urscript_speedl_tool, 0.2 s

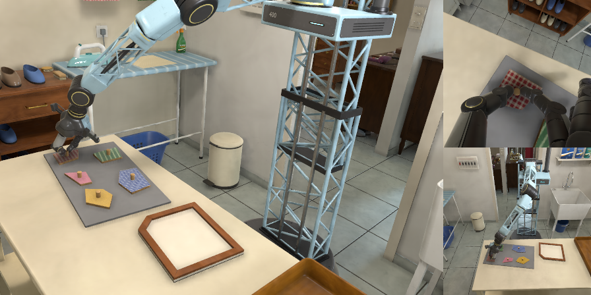R -517 659 1295, -36 90 25, 47 -6 88, 11, tips 0 -19 176, 30 120 161, 0 16 178, -30 120 161. Camera 702, 3 43 90, 100 -7 0

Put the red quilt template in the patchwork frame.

speedl(in_tool([0.023, 0.003, -0.046, 0.00, 0.00, 0.00]), a=5)
rq_move(255)
set_thumb([0.000, 0.000, 0.000])
set_index([0.000, -0.021, 0.013])
set_middle([0.000, 0.000, 0.000])
set_ring([0.000, -0.020, 0.013])
